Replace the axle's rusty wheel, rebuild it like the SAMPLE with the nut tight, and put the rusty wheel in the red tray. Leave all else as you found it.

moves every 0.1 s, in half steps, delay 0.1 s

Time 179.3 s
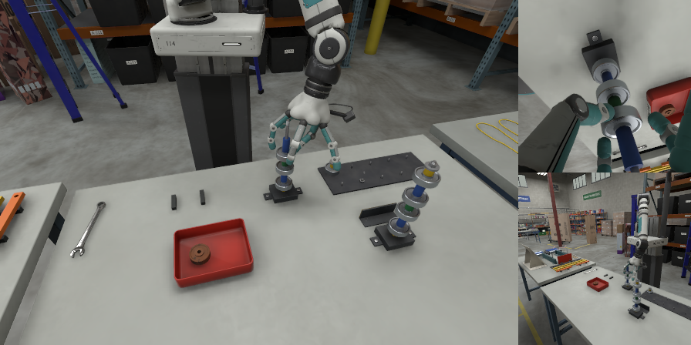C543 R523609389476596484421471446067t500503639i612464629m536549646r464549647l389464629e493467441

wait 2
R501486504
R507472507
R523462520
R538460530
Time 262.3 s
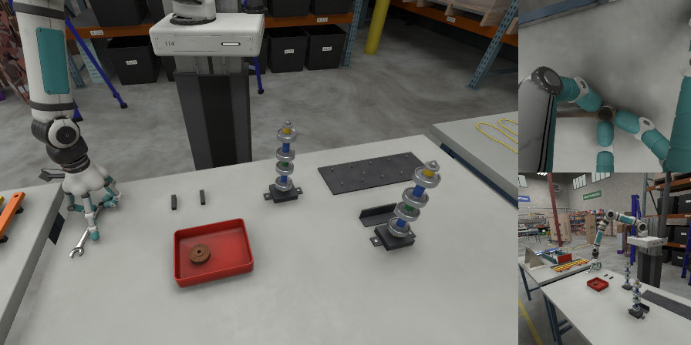C543 R388646372501600499580500560026t500478632i611464631m512517632r489516632l390464632e409492414

Rt500491503m506508502r493509502l497499497
Rt500495502i503499497
Rm502503501
Ri503499497
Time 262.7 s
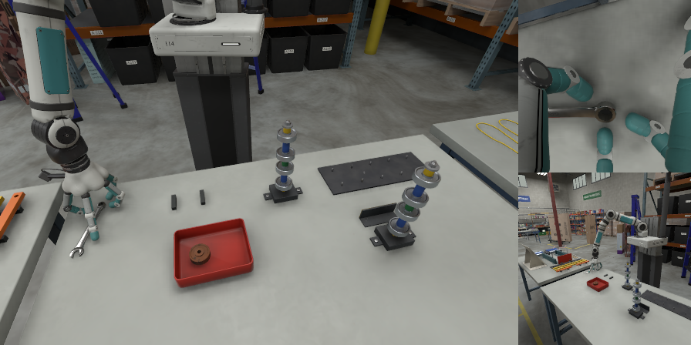C543 R388646372501600499580500560048t500468634i610464632m519525633r481526634l389464631e409492414

Ri504499496
Rm501502501l497499497
hold
R502490502
R502476502m501502501
R501456504m500501500
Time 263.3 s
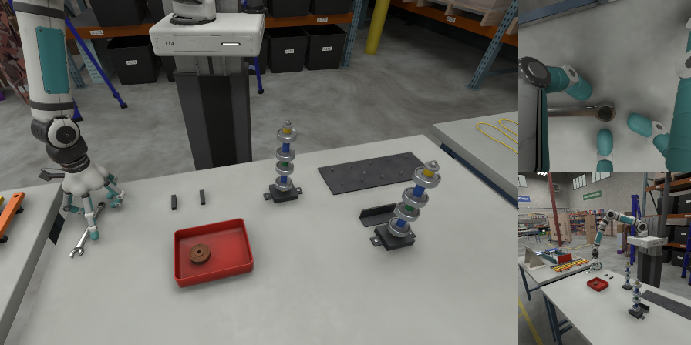C543 R388644372501600499580500560050t500467634i610464631m519527634r481527634l388464630e409490415

R504438511m500499500
R511422522m500499500
R515414531
R517418533
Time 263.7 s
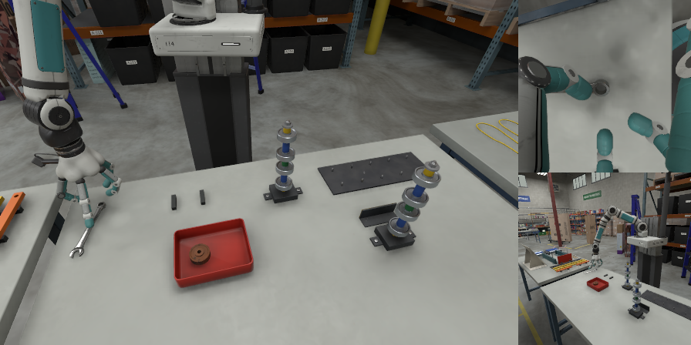C543 R389630375500600498580501560050t500467634i610464631m520527634r481527634l388464630e413476422

R515430531
R511450522
R506468513
R501484506
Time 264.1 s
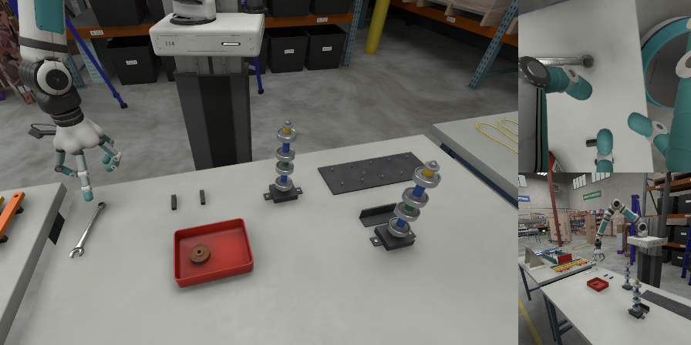C543 R392617381500600498580501560050t500467634i610464631m520527634r481527634l388464630e416466429

hold
hold
hold
hold
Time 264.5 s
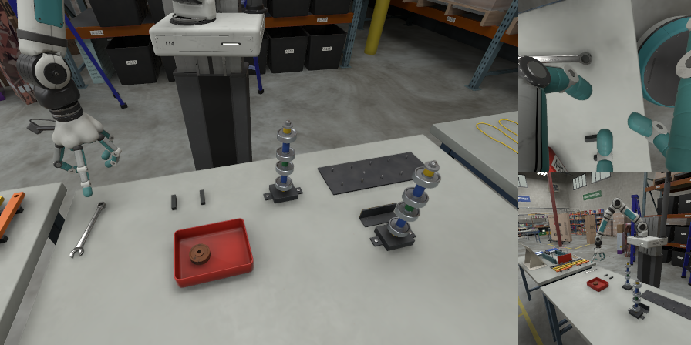C543 R392616381501600498580500560050t500467634i610464631m520527634r481527634l388464630e416466429

hold
hold
hold
hold
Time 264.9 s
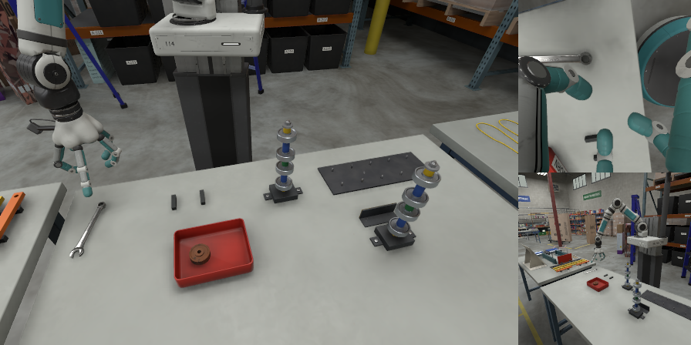C543 R392616381501600499580500560050t500467634i610464631m520527634r481527634l388464630e416466429

hold
hold
hold
hold
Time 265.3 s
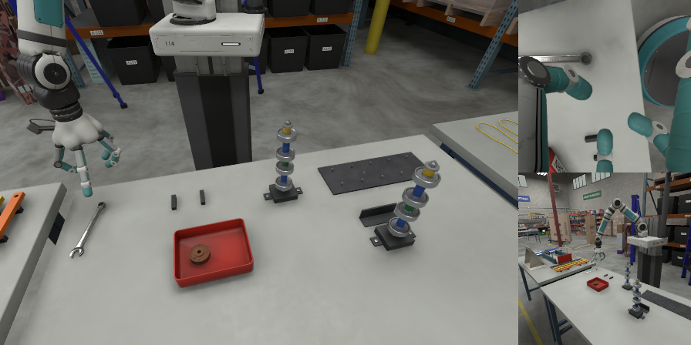C543 R392616381501600499580500560050t500467634i610464631m520527634r481527634l388464630e416466429

done
